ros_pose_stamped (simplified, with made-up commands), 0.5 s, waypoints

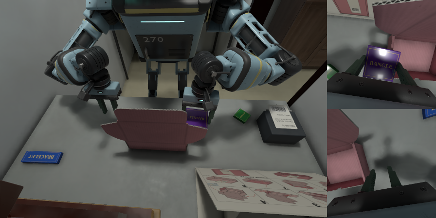R 465 -194 902, 19 0 -98, -2 -100 0, 34. L 486 139 897, 20 -3 -98, -13 -99 0, 83. Base. Camera 814 60 1390, -60 -7 -80, -7 100 -4
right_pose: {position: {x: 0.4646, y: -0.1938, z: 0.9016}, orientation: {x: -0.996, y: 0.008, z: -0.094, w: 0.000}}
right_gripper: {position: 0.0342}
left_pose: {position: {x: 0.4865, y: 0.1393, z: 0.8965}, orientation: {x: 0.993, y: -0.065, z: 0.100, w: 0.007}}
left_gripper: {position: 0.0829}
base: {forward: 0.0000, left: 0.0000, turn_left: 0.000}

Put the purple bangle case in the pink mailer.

right_pose: {position: {x: 0.4647, y: -0.1939, z: 0.9017}, orientation: {x: -0.995, y: 0.008, z: -0.094, w: 0.001}}
left_pose: {position: {x: 0.4817, y: 0.0052, z: 0.8886}, orientation: {x: 0.995, y: -0.008, z: 0.101, w: 0.002}}
left_gripper: {position: 0.0751}
